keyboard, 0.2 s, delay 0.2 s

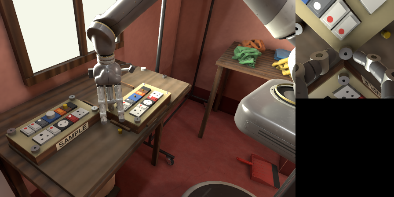R -117 470 640, 5 100 -2, 23 -3 -97, 28, tips 0 -27 176, 30 123 159, 0 25 178, -30 124 157. Camera 566, 4 57 82, 100 -7 0

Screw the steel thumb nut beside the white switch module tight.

> d1 q1 x1
